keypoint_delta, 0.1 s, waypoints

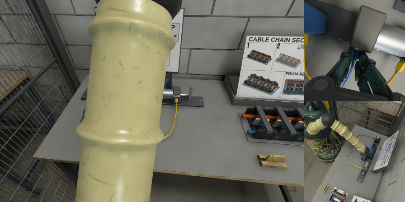R -4 591 604, 0 100 1, 99 0 -11, 14. Camera 651, -2 70 71, 100 3 0

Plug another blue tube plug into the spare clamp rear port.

R499497500488500501519499497
